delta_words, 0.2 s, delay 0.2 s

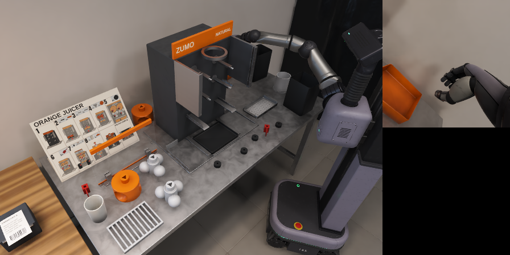R 243 803 1606, -21 92 32, -62 -38 69, 22, tips 13 22 104, 18 56 106, 3 56 106, -10 57 102. Base. Camera 1775, 0 68 74, 100 0 0

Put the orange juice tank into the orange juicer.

R right 4 up 2 tipaway 0 open 1t500500500i500500500m500500500r500500500 B518506503
